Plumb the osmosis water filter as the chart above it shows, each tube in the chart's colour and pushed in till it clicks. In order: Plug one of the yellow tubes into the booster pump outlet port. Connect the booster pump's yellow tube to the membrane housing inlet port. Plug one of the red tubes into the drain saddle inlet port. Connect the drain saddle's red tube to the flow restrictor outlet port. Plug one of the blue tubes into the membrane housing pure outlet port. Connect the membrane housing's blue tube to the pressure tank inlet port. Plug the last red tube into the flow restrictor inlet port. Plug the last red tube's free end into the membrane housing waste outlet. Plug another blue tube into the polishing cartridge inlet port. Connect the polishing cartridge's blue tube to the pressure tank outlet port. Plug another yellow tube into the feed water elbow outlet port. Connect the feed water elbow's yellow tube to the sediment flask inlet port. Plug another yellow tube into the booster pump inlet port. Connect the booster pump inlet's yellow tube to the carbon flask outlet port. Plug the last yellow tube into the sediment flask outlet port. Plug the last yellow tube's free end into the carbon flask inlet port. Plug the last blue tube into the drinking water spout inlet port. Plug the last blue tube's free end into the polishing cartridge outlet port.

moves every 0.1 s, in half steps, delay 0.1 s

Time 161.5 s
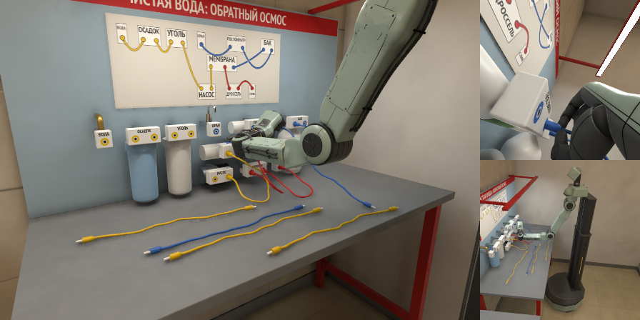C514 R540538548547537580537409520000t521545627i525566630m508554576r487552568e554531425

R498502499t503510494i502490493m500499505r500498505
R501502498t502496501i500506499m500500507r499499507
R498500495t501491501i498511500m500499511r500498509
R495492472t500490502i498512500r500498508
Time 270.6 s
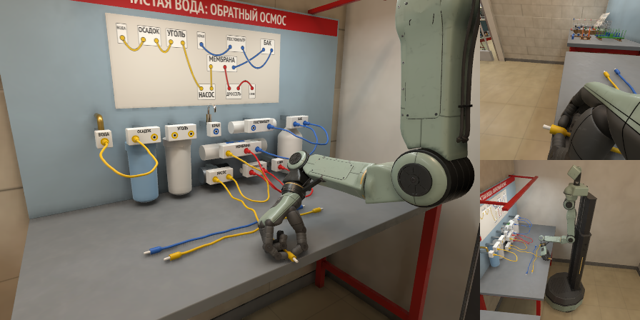C514 R532599407520585451407501464002t522539628i525568630m508552588r486548578e587537376

R498486508m500500496
R490464518497502496500t501513495i502488494m500500496r500500497
R482446533502504492500t501509497i501491496m500500496r500500497
R477440551509506484500t501507497i501493497m500500496r500501497
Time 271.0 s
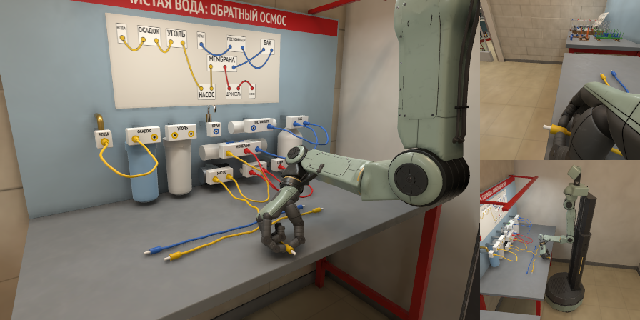C514 R530593409522584450407503464000t522541628i525568630m508552583r486548574e586537377

R469450570518512476500t502509496i502492495m500500496r500501497
R459462584524520468500t502510496i502490495m500500496r500501497
R450466591529528463500t502509496i502491495m500500496r500501497
R445464593534536464500t501505498i501495498m500501497r500501497
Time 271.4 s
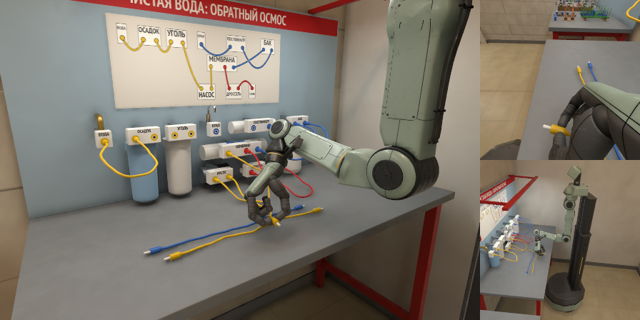C514 R523583426534585460406527478001t522540628i525568630m508552578r486550570e581538388

R443460587534542466500t501507497i501493497r500501498
R443458580534544471500t501508496i501492496m500502499r500502498
R443460571533546477500t501510496i502491495
R443460567531550481500t501511495i502489494
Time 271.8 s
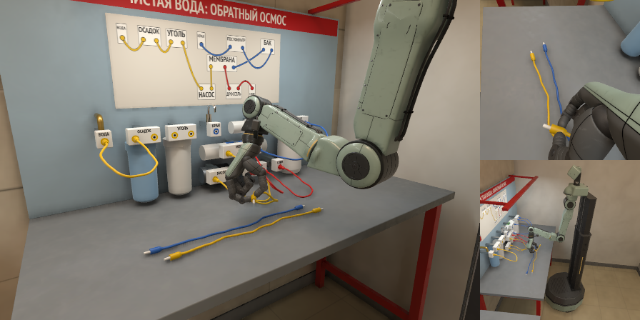C514 R511574445544584468416551518002t522540628i525568631m508554576r486552567e570537401

R447462560532552483500t501512494i502488493
R448462554533552486500
R451464548531554489500t501513494
R453466545532554492500
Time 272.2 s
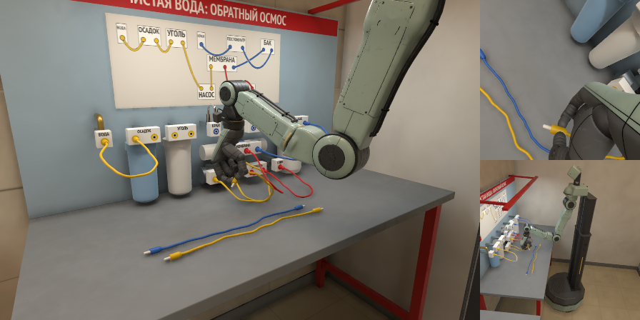C514 R499566459542586471439551561001t522541628i525568630m508555576r486552567e558534409

R457470541531554494500
R461472538531554497500
R463474534533552498500
R467476532535552499500
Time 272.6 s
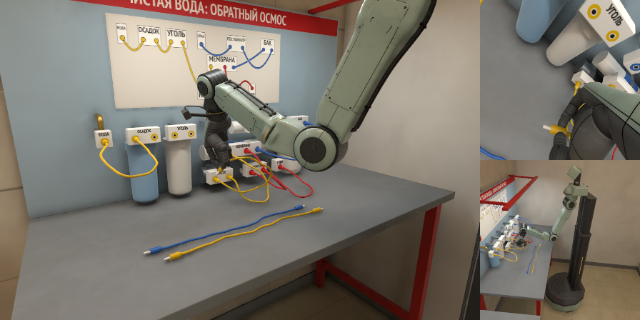C514 R489559468534591475473534590001t521541628i525568630m508555576r486552567e548530412

R469476531537552500500
R473478529538550502500
R477478526539548503500
R480478523542546502500
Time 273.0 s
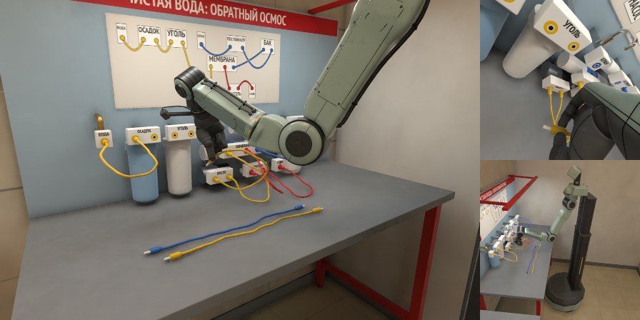C514 R482554475526596490512507599001t521541628i525568630m508555576r486552567e539527412

R484480521544544503500
R485480519545542504500
R487478516550538504500
R489478512552534505500
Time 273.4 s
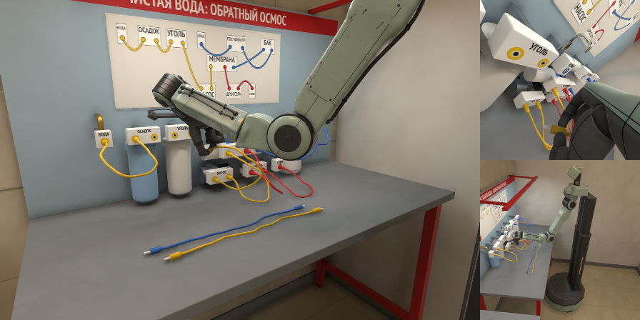C514 R478549481523596515544476586001t521541628i525568630m508555576r486552567e532524411

R491478509556528506500
R490478506556524506500
R485480506552518505500
R481480510547512505500
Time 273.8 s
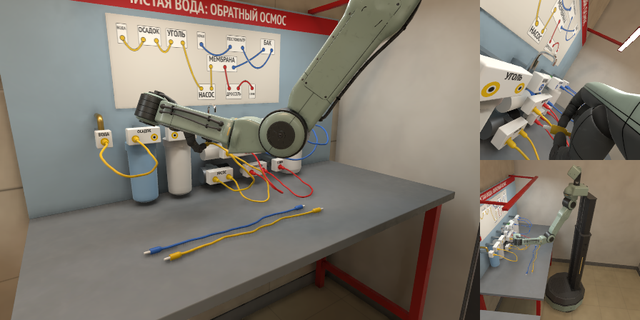C514 R476543484526584548562447558001t521541628i525568630m508555576r486552567e527522408

R470482527540508506500
R459486542532504504500
R462492550519502503500
R472498546
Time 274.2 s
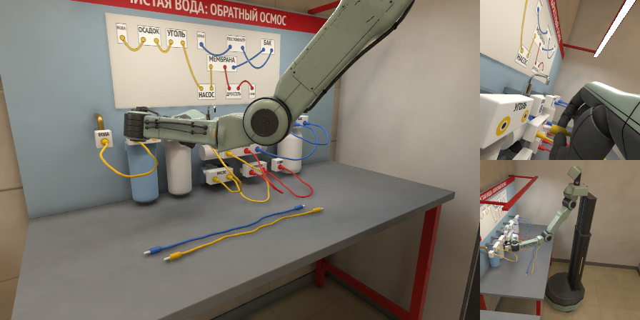C514 R469539492526567569566435538001t521541628i525568630m508555576r486552567e519516410

R486498526
R496498507
Rt502510495i502489494
Rt502506497i501493496
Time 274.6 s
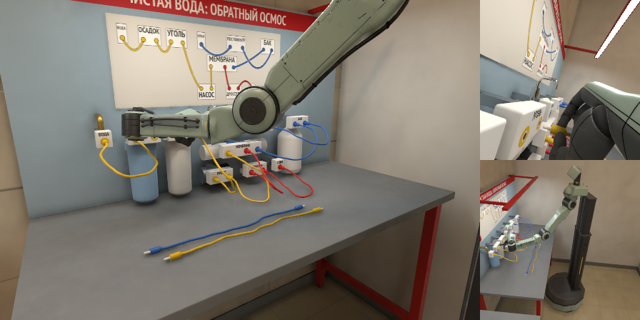C514 R466539497526567569567436537001t521541628i525568630m508555576r486552567e513510414

Rt502505498i501495497
hold
hold
Rt500506498
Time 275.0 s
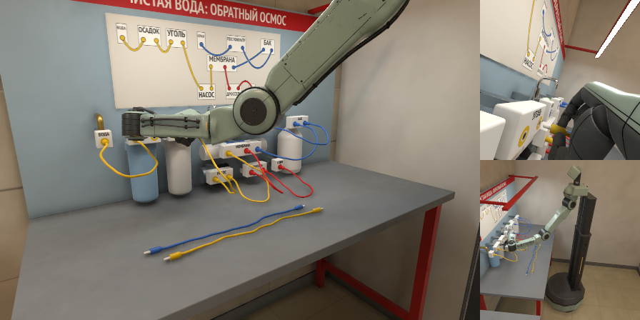C514 R466539497526567569567436537002t523540628i524568630m508555576r486552567e514510414

R500500500
hold
hold
hold
R501498503
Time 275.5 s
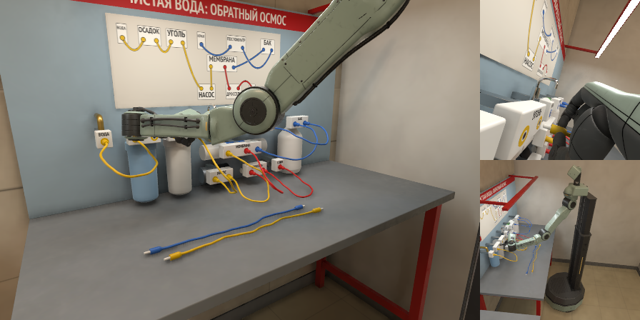C514 R466539497526567569567436537002t522540628i524568630m508555576r486552567e514510414

R500496504
R498496508
R494498511
R494500511
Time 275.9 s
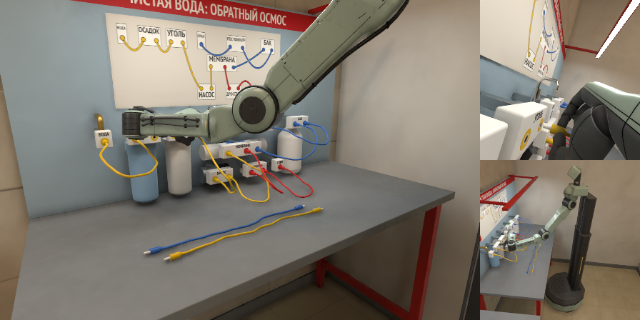C514 R466538498526567569567436537002t522540628i524568630m508555576r486552567e513510414

R495500509
hold
hold
hold
R499500502t501509496i502491495m500499501r500499501
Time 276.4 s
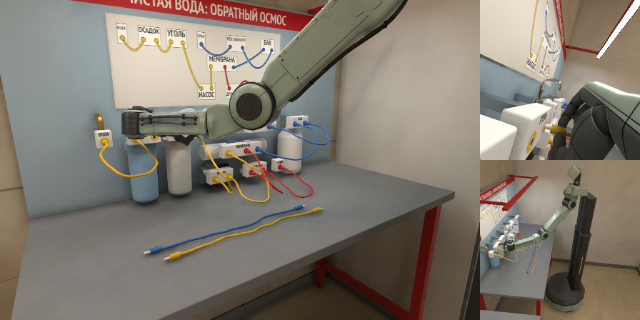C514 R465538500526567569567436537002t522540628i524568630m508555576r486552567e512508416

R498500504t501512495i502488494
R495500504
R495500504t502514494i503487493
R493498508t503516493i504484491m500500499
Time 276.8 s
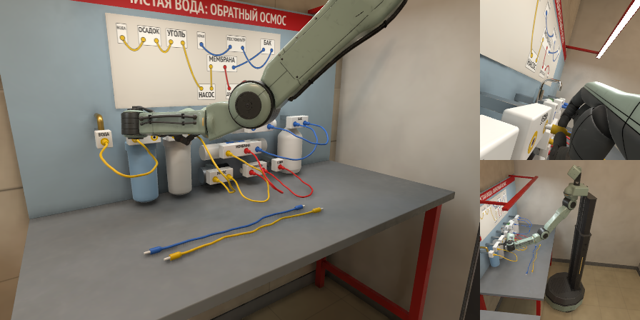C514 R464538500526567569567436537001t521541628i524568630m508554576r486551568e511507416

R491500513t503518491i503482489r500501500
R487500516t504521489i504479487
R487500516t505523488i505477485
Rt505525486i505475483
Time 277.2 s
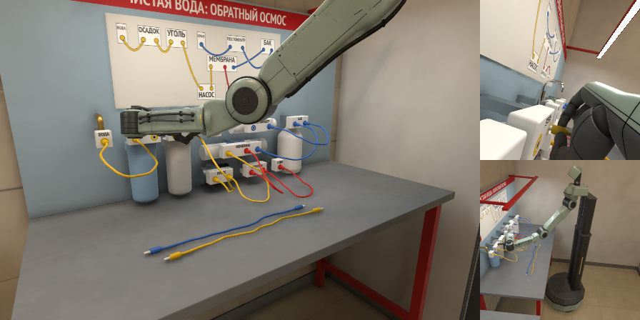C514 R463538501526567569567436537000t520542628i525568630m508554576r486552568e510505417

R493500510
hold
hold
R497500505t504516492i503484490
